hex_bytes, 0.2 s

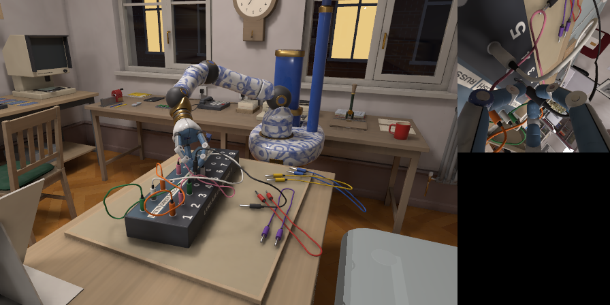R -93 343 792, 29 59 -75, 21 -80 -55, 16, tips 0 -20 147, 12 5 146, -13 7 146. Base. Camera 478, 0 36 93, 100 -1 0

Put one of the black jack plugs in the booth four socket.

80E7A983A7D086888DFE4800800800800800800800800800800800800
